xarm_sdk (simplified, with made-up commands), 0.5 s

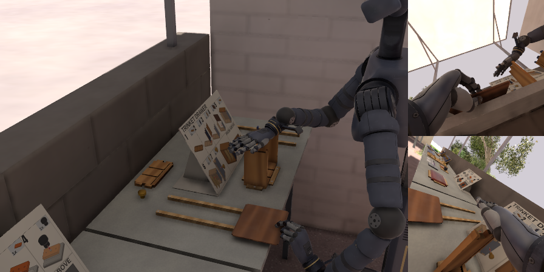R 466 131 130, 23 39 -89, 51 73 45, 28, tips 55 104 74, 26 141 100, 4 154 102, -18 144 97, -40 122 85. L 304 338 19, 92 -40 0, 0 0 -100, 1, tips 15 -38 124, 24 -53 125, 6 -54 125, -10 -40 60, -21 -40 55. Base. Camera 83 1505 946, 34 -83 -45, -93 -37 -3
right.set_servo_cartesian([466.2, 131.2, 130.4, 153.0, -1.4, 146.1])
right.set_gripper_position(251)
right.move_thumb(55.5, 104.0, 74.3)
right.move_index(26.5, 141.1, 100.1)
right.move_middle(4.0, 153.5, 101.7)
right.move_ring(-17.5, 144.0, 97.4)
right.move_little(-40.0, 122.5, 85.1)
left.set_servo_cartesian([304.4, 337.6, 18.6, -90.0, -0.2, -113.3])
left.set_gripper_position(7)
left.move_thumb(15.1, -37.6, 123.6)
left.move_index(24.1, -53.3, 124.8)
left.move_middle(6.0, -53.5, 124.7)
left.move_ring(-9.6, -40.2, 60.1)
left.move_little(-21.1, -39.6, 54.9)
base.move(0.0, 0.0, 0.0)

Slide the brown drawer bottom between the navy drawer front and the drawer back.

right.set_gripper_position(252)
right.move_thumb(56.0, 103.5, 74.4)
right.move_index(26.4, 143.8, 96.3)
right.move_ring(-17.6, 144.1, 97.4)
right.move_little(-40.1, 122.5, 85.1)
left.set_servo_cartesian([304.6, 338.0, 61.0, -90.0, -0.2, -113.3])
left.set_gripper_position(0)
left.move_thumb(17.2, -56.8, 116.1)
left.move_index(21.6, -43.8, 120.9)
left.move_middle(5.4, -44.9, 120.1)
left.move_ring(-9.6, -41.2, 57.1)
left.move_little(-21.2, -40.8, 51.8)
